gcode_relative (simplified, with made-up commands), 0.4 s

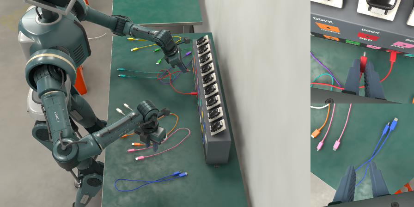R 405 -371 177, 4 6 -100, 83 -56 0, 24. L 565 124 120, 47 0 -89, 0 -100 0, 9. Base. Camera 422 -1351 1427, 0 69 -72, 100 -3 -2

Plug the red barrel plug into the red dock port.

T2 G91 G1 X24.7 Y0.5 Z0.1 A0.0 B0.0 C0.0 S0.0
